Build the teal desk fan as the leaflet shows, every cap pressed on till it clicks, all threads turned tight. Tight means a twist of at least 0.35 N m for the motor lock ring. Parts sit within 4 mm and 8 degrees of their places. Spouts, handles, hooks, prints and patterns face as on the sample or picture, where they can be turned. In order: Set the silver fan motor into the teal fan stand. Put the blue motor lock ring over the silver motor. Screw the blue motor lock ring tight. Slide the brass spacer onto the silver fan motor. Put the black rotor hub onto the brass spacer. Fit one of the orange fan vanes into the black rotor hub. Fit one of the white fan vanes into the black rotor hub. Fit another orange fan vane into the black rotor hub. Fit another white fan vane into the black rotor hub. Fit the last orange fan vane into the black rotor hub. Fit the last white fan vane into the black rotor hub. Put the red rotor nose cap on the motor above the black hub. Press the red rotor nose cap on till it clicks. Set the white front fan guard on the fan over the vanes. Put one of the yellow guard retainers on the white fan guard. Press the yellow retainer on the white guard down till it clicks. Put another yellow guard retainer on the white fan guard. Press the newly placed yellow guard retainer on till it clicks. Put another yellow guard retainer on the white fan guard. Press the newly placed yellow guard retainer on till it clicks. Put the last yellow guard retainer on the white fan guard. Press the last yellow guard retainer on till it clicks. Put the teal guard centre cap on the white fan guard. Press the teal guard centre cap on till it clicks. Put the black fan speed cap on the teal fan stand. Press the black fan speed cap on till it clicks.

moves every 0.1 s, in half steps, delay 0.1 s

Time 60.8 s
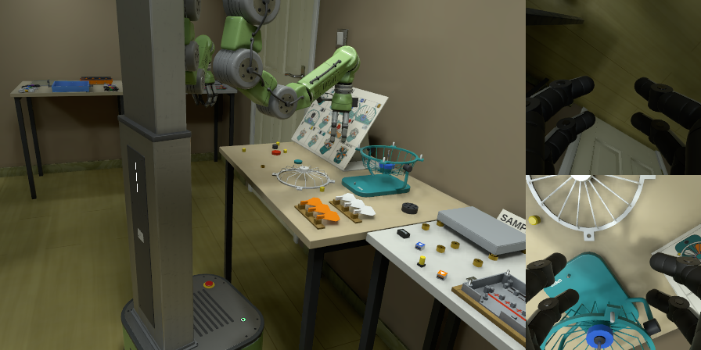C521 R564588592501600500503500600065t519454647i518535637m482534636r482462640e507552543 L437587712500600500417500555035t518526647i518475647m482475647r482525647e434553641

R392536535500418503500t500509490i500490496m500489497r500510493
R392540535500418503500t500511487i500494499m500494499r500510497
R393542534500420503500t500511490i500495500m500495500r500506499
R394544532500420503500t500509494i500495500m500496500r500505500
R394546532502418501500t500506498r500504500
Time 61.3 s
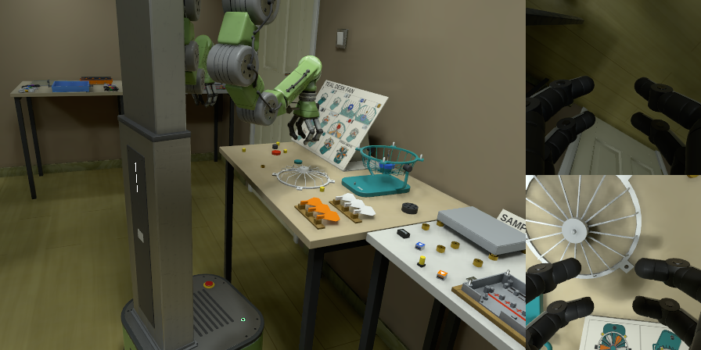C521 R536598601500600500435500576037t518470631i518524631m482523631r482476630e496556537 L437588712500600500417500555035t518526647i518475647m482475647r482525647e434553641

R396550530502418501500t500505500
R401550527502422501500t500505500
R410548524500430503500i500498499m500498499r500501499
R430540519500444503500t500506498i500493497m500492497r500507497
R452530513502460501500t500501500i500499500m500499500r500501500
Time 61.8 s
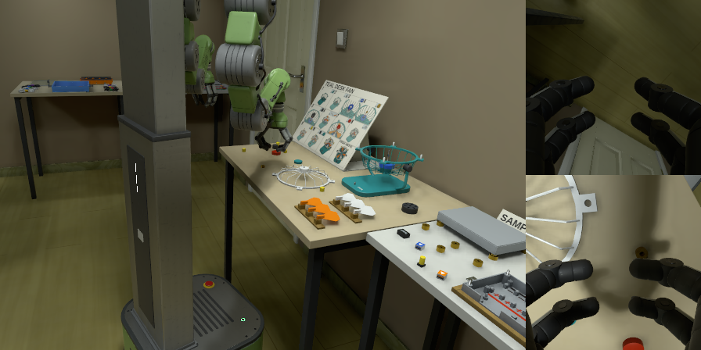C521 R511611609500600499402500517026t518478631i518520630m482520630r482480630e493559535 L437587712500600500417500555035t518526647i518475647m482475647r482525647e434553641

R475516506502478501500t500504498i500495498m500495498r500506498
Rt500500501i500504502m500504502r500497502
Rt500500501
hold
R500504500t500501501i500500501m500500501r500499501
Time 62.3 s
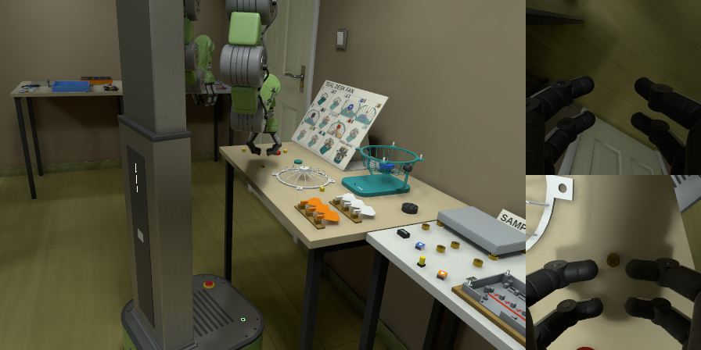C521 R506614610499600499400499503023t518481630i518519630m482519630r482481630e493560535 L437588712500600500417500555035t518526647i518475647m482475647r482525647e434553641

R500528510t500501500i500499500m500499500
R500552520501500498500r500501500
R500560520
R500556510
R500534503
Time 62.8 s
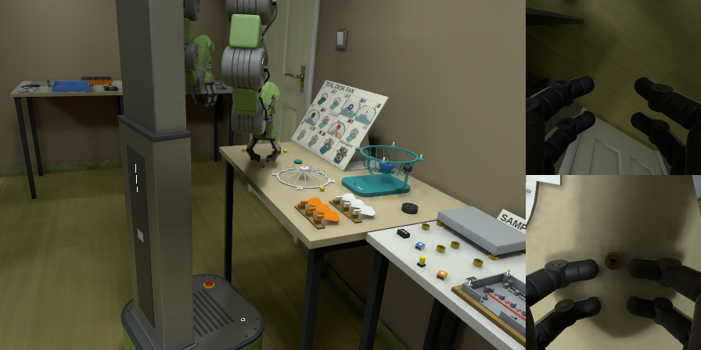C521 R506624614500600499400500503022t518481630i518519631m482519631r482481631e493562538 L437588713500600500417500555035t518526647i518475647m482475647r482525647e434553641

hold
hold
hold
R500502497t500502500i500497500m500497500r500503500
R500504497t500504500i500495500m500495500r500505500
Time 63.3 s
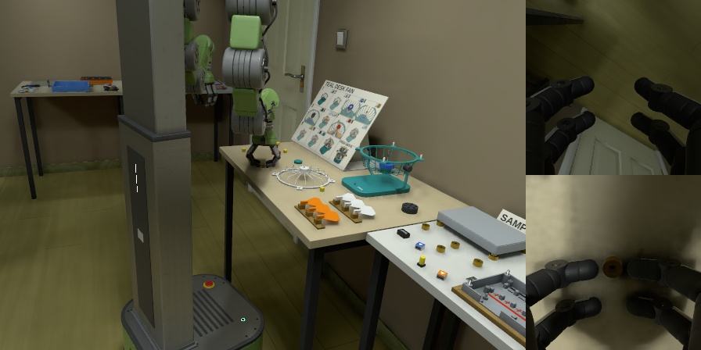C521 R506627614500600500400500504021t518482630i518519630m482518630r482482631e493563538 L437587712500600500417500555035t518526647i518475647m482475647r482525647e434553641

Rt500504500
Rt500504500i500495500m500495500r500505500
Rt500503500i500495500m500495500r500505500
Rt500498500i500500501m500495500r500505500
Ri500501500m500495500r500505500
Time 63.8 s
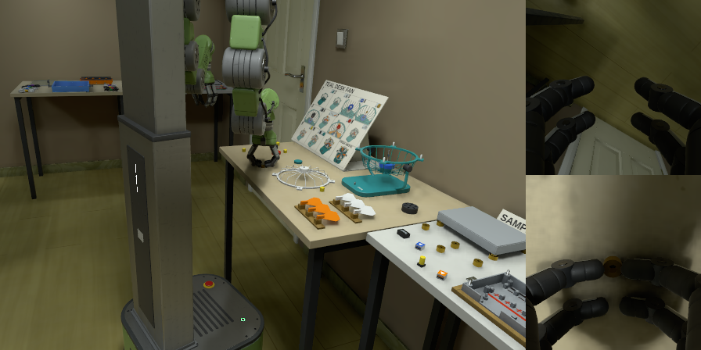C521 R506627614500600500400500504012t518486630i518514630m482511630r482489630e493563538 L437587712500600500417500555035t518526647i518475647m482475647r482525647e434553641

Rm500495500r500505500
Rm500496500r500504500
Rt500501500i500500501m500500501r500500501
Rt500504499i500496498m500497498r500503498
Rt500506498i500492497m500494496r500506496
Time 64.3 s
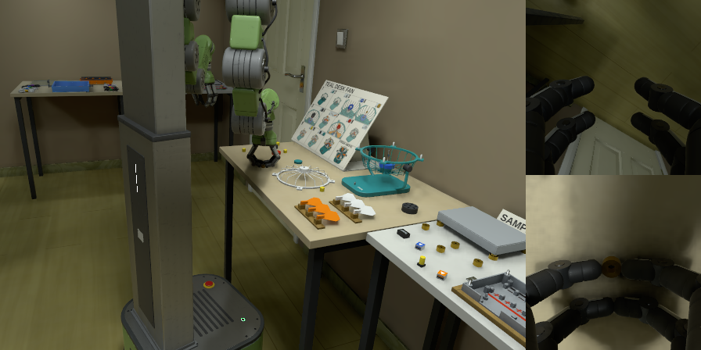C521 R506627614500600500400500504013t518485630i518514630m482507630r482493630e493563538 L437587712500600500417500555035t518526647i518475647m482475647r482525647e434553641

R500496497t500507497i500490495m500491495r500509495
R502488497i500491496m500492496r500508496
R515472497500498500500t500506498i500491496
R533456493m500492496r500508496
R561436489500496500500
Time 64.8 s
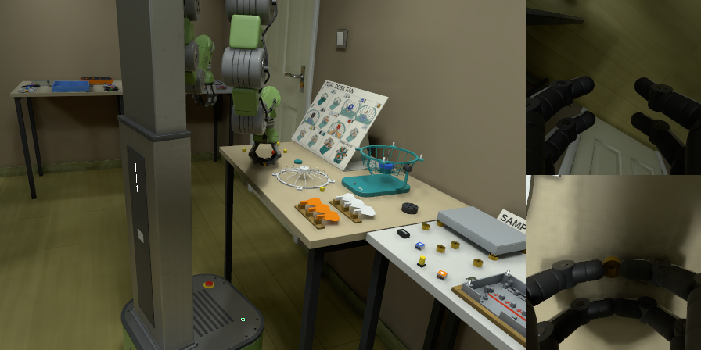C521 R509622614500600500400500503009t518487630i518512630m482506630r482494630e494562538 L437588712500600500417500555035t518526647i518475647m482475647r482525647e434553641

R588424485500494500500t500506497
R604422480500492500500
R611426477500492500500
R614430474498492499500
R616432471498492499500
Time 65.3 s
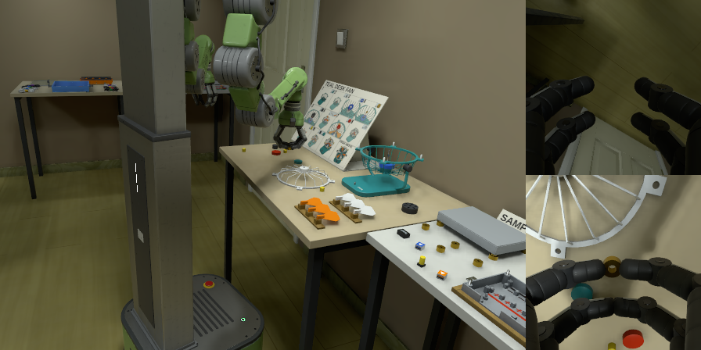C521 R535603609499600501400499496009t518487630i518512630m482506630r482494630e499556543 L437588712500600500417500555035t518526647i518475647m482475647r482525647e434553641

R617438467500492497500
R618442465500492497500
R619448461498492499500
R620452459498492499500
R620458456498490499500
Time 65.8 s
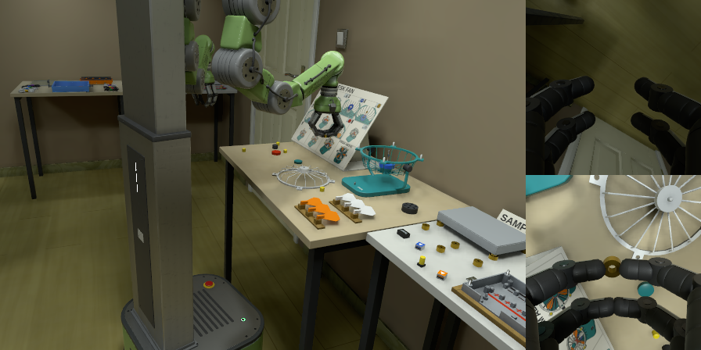C521 R566589600499600500401499489009t518487630i518512630m482506630r482494630e513546549 L437587712500600500417500555035t518526647i518475647m482475647r482525647e434553641

R622462453500490497500
R620472449500492497500
R621482445500492497500
R617498441500492497500
R609512440501492498500
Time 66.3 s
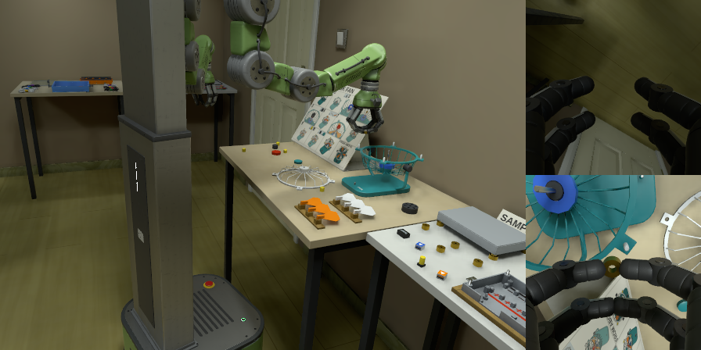C521 R597583588499600500402499481009t518487630i518512630m482506630r482494630e532537551 L437587712500600500417500555035t518526647i518475647m482475647r482525647e434553641

R581528454501494498500
R552536469500496497500
R522528484
R505510494
hold
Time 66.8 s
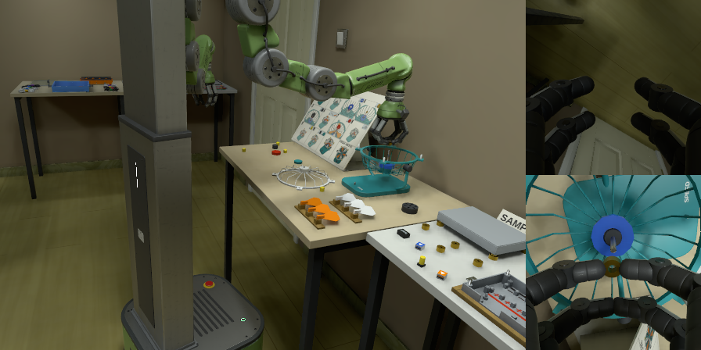C521 R610589581500600500402500478009t518487630i518512630m482506630r482494630e540537550 L437587712500600500417500555035t518526647i518475647m482475647r482525647e434553641

hold
hold
R500500500
R501508496502500501500
R501520488505500504500
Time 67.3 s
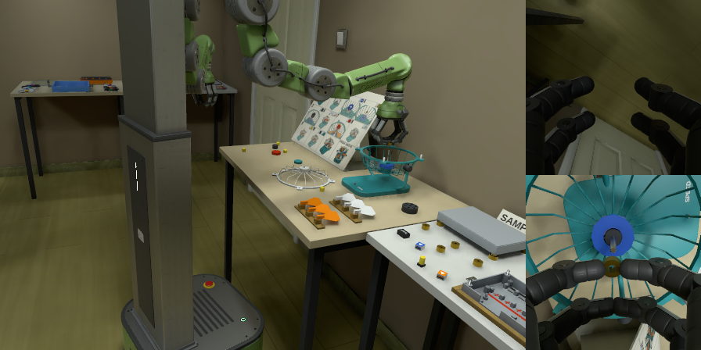C521 R610590581500600500402500478009t518487630i518512630m482506630r482494630e540537550 L437587712500600500417500555035t518526647i518475647m482475647r482525647e434553641

R501526486
R498518493
R497510500
R497504500
R498512499
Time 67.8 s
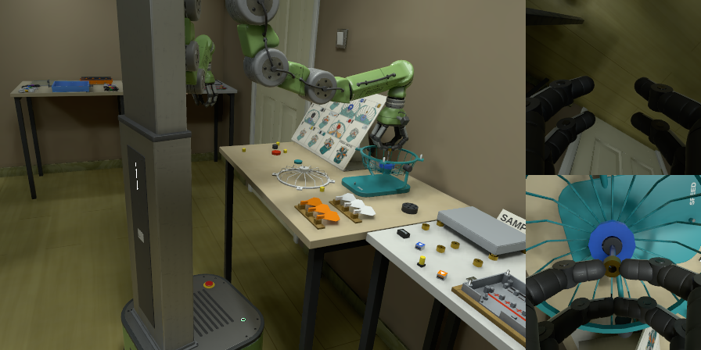C521 R610594579498600502402499478009t518487630i518512630m482506630r482494630e540539549 L437587712500600500417500555035t518526647i518475647m482475647r482525647e434553641

R500528497
R500542497
R500544497
R500534497
R498516499
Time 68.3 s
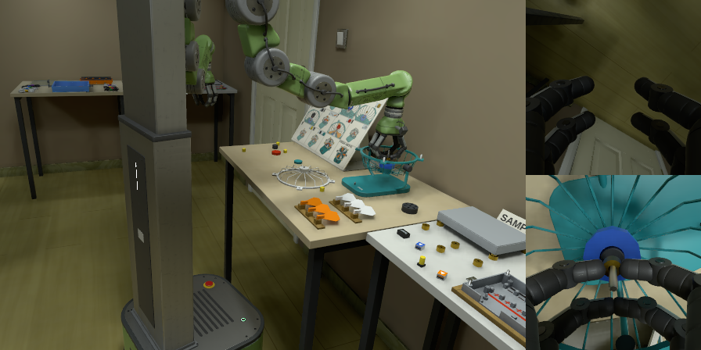C521 R610604579498600502402499478009t518487630i518512630m482506630r482494630e540542549 L437587712500600500417500555035t518526647i518475647m482475647r482525647e434553641

hold
hold
hold
Ri500491496
R500500497t500503498i500496498m500496498r500504498
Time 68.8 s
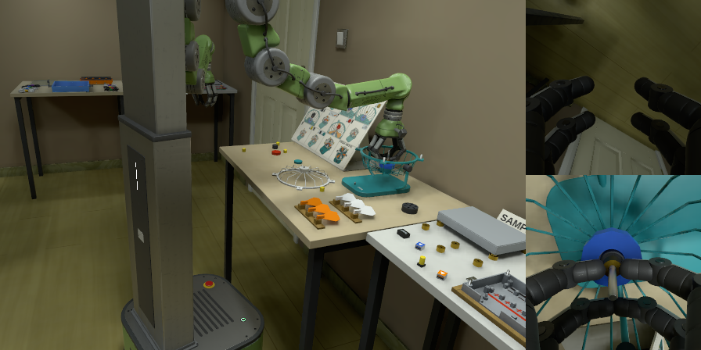C521 R610604579498600502402499478009t518487630i518512630m482506630r482494630e540542549 L437587712500600500417500555035t518526647i518475647m482475647r482525647e434553641

Rt500499500i500499500m500499500r500501500
Ri500501500m500501500r500499500
Rt500498500i500502500m500502500r500498500
R498498499t500498500i500502500m500502500r500498500
R498496499t500497500i500503500m500503500r500497500
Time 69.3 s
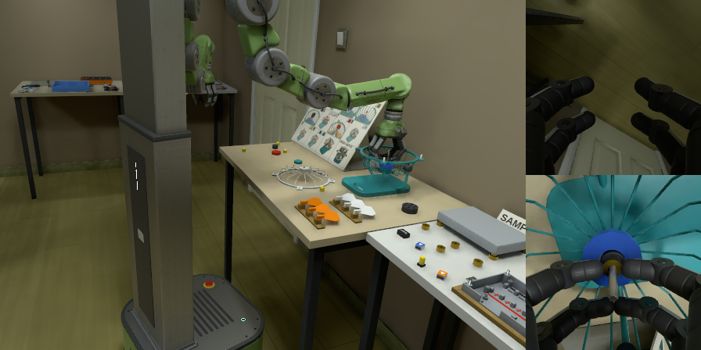C521 R610604579498600502402499478014t518485630i518515630m482508630r482492630e540542549 L437587712500600500417500555035t518526647i518475647m482475647r482525647e434553641

R498486499t500494500i500506500m500510500r500490500
R498472499t500497500i500504500m500510500r500490500
R498458499i500502500
R498450499t500501500
R500454497
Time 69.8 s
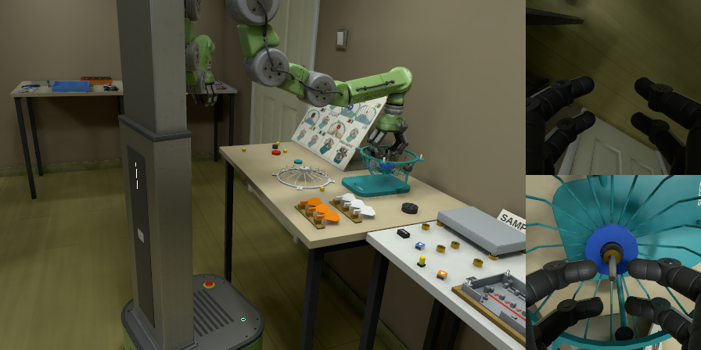C521 R610597579499600502402499478022t518481630i518519631m482518630r482482630e540540549 L437587712500600500417500555035t518526647i518475647m482475647r482525647e434553641

R500466497502500501500
R500480497
hold
hold
hold
Rt500498502i500502502m500502502r500498502
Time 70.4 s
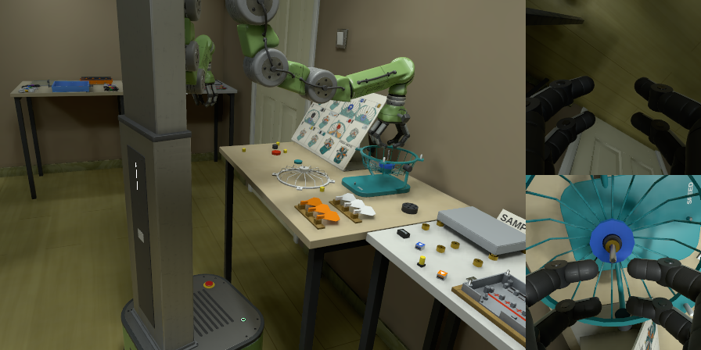C521 R610592579498600503402499478022t518481630i518519631m482518630r482482630e540538549 L437587712500600500417500555035t518526647i518475647m482475647r482525647e434553641

Rt500487511i500513511m500514511r500486511
Rt500470517i500533518m500534518r500466518
Rt500454514i500543514m500543514r500457514
Rt500460506i500538506m500538506r500462506
Rt500473499i500527499m500527499r500473499
Rr500486498
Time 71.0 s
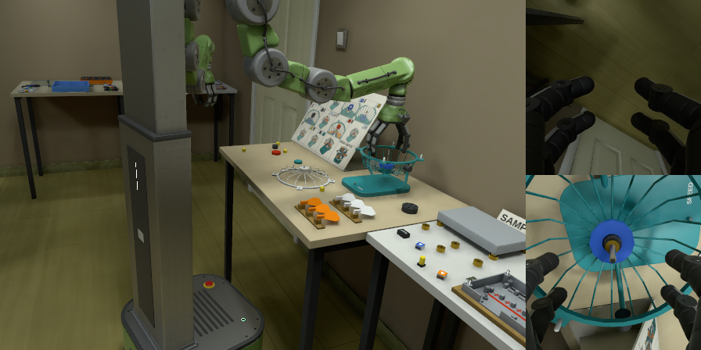C521 R610592579498600503402499478115t519433648i518564648m482564648r482436648e540538549 L437587712500600500417500555035t518526647i518475647m482475647r482525647e434553641

hold
hold
R499486492500498500500t500511500i500494500m500494500r500505500
R499474482500496500500t500515500i500488500m500488500r500511500
R503464460498494499500t500512500m500488500r500512500
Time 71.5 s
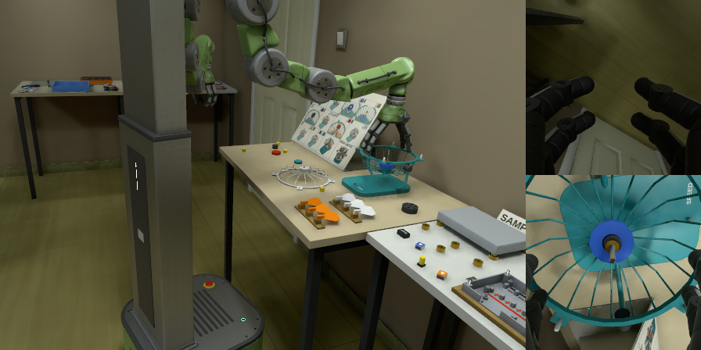C521 R611590578498600503403499477123t519432647i518571647m482571647r482429647e540537548 L437587712500600500417500555035t518526647i518475647m482475647r482525647e434553641

R507462435498490499500t500507499i500490499m500489499r500511499
R511468405498488499500t500505500i500490500m500489500r500511500
R513478381500486500500t500505500i500489500m500489500r500512500e498484453
R514498371499484502500t500505500i500488500m500488500r500512500e500488452 Le502500501
R515516373497484500500t500506500i500489500m500488500r500512500e501498453
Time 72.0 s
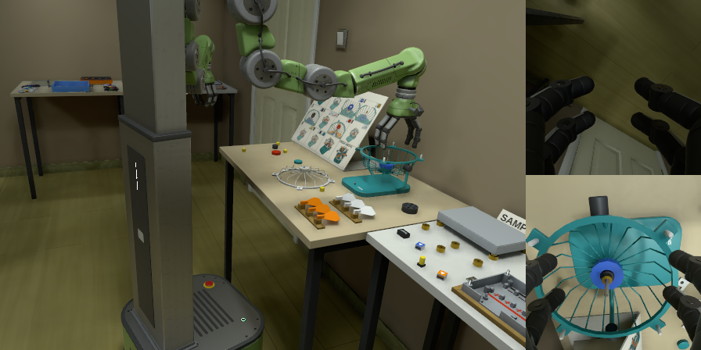C521 R613583557499600502405500467093t519444647i518553647m482553647r482448647e540534538 L437587712500600500417500555035t518526647i518475647m482475647r482525647e434552641

R515542380498486499500t500507500i500489500m500488500r500512500e503514457
R515562390498488499500t500508500i500488500m500488500r500512500e503522460
R514582407497488498500t500508500i500488500m500488500r500512500e506526466
R514592427497488498500t500509500i500489500m500495500r500505500
R508584451t500509500i500495500m500495500r500505500
